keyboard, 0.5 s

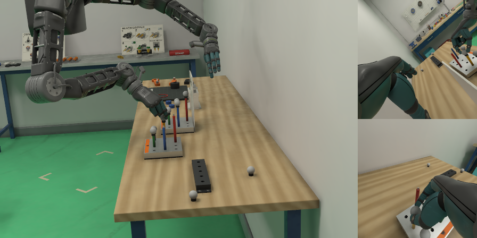R -90 462 1739, 37 89 27, 59 0 -81, 8, tips 15 32 124, 16 64 125, 7 45 62, -10 44 55. L 119 342 1937, 8 93 -35, 3 34 94, 96, tips 15 12 123, 21 -106 124, 4 -106 125, -13 -107 122. Camera 585, -2 27 96, 100 6 0

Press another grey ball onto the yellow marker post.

R> f6 w1 x8 thumb -1 -8 3 index -1 7 3
